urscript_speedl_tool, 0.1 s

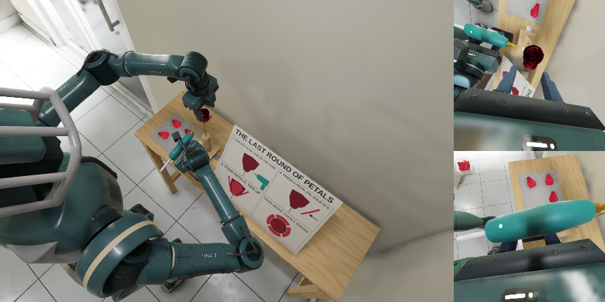R -174 911 466, -36 78 51, 64 -19 74, 44. L -78 737 536, 7 100 7, 60 -10 79, 50. Base. Camera 1062, -1 89 46, 100 1 0

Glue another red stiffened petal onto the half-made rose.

speedl(in_tool([0.000, 0.000, 0.000, 0.00, 0.00, 0.00]), a=5) # right
rq_move(155) # right
speedl(in_tool([0.163, -0.057, -0.022, -0.65, -0.02, 0.12]), a=5) # left
rq_move(138) # left
set_base([0.000, 0.000, 0.00])
